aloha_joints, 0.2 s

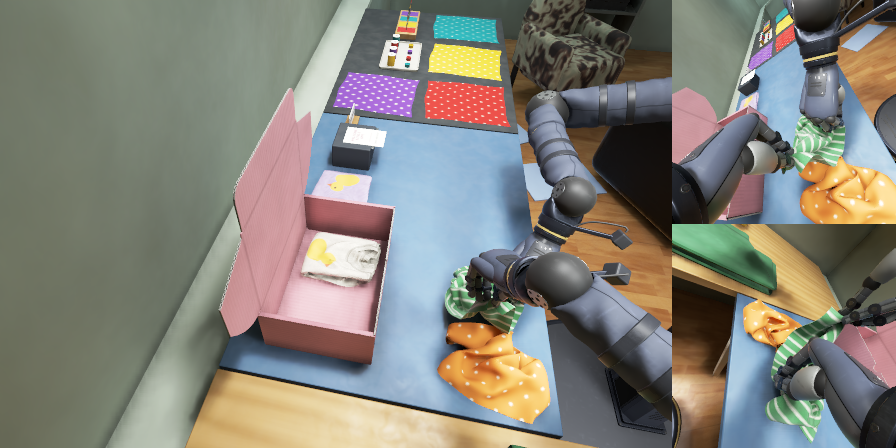R joints 69 15 -87 109 48 -64 38, 414 118 863, 0 0 -100, 51 86 0, 0, tips 15 42 125, 21 49 125, 6 50 126, -12 47 122, -28 49 110. L joints 86 62 -84 105 108 -61 -33, 499 202 968, 0 0 -100, -30 95 0, 0, tips 15 -39 126, 22 -53 126, 5 -51 127, -13 -47 122, -28 -49 110. Torso joints 656. Base. Camera 688 649 1588, 14 -66 -73, -98 -19 -1
[1.500, 1.074, -1.461, 1.841, 1.889, -1.065, -0.578, 0.00, 0.015, -0.039, 0.126, 0.022, -0.053, 0.126, 0.005, -0.051, 0.127, -0.013, -0.047, 0.122, -0.028, -0.049, 0.110, 1.207, 0.258, -1.520, 1.908, 0.844, -1.115, 0.665, 0.00, 0.015, 0.042, 0.125, 0.021, 0.049, 0.125, 0.006, 0.050, 0.126, -0.012, 0.047, 0.122, -0.028, 0.049, 0.110, 0.656, 0.000, 0.000, 0.000]

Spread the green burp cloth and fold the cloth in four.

[1.500, 1.074, -1.461, 1.841, 1.888, -1.065, -0.578, 0.00, 0.021, -0.085, 0.102, 0.018, -0.027, 0.114, 0.005, -0.036, 0.119, -0.013, -0.048, 0.122, -0.028, -0.050, 0.110, 1.223, 0.299, -1.506, 1.956, 0.879, -1.122, 0.642, 0.00, 0.021, 0.082, 0.102, 0.018, 0.027, 0.114, 0.005, 0.037, 0.119, -0.012, 0.048, 0.122, -0.028, 0.049, 0.110, 0.656, 0.000, 0.000, 0.000]
